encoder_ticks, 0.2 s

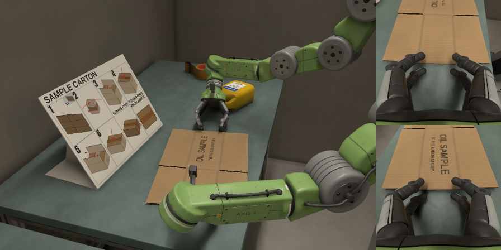R joints 34 21 33 28 97 -140 25, 512 -290 27, 0 77 -64, 100 0 0, 53, tips 18 -35 147, 18 34 147, -18 34 146, -18 -34 146. L joints 18 8 25 60 99 -134 40, 515 143 28, 0 -77 -64, -100 1 0, 53, tips 18 34 146, 18 -34 147, -18 -34 147, -18 35 147. Torso joints 668. Base. Camera 431 861 651, 13 -87 -47, -99 -14 -1
2431,2289,2424,2361,3154,451,2332,53,18,-35,147,18,34,147,-18,34,146,-18,-34,146,2250,2144,2337,2725,3177,522,2507,53,18,34,146,18,-34,147,-18,-34,147,-18,35,147,668,0,0,2048

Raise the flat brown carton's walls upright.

2422,2263,2448,2374,3151,456,2349,53,18,-35,147,18,35,147,-18,34,147,-18,-34,146,2239,2138,2337,2732,3170,535,2506,53,18,34,146,18,-35,147,-18,-35,147,-18,35,147,668,0,0,2048
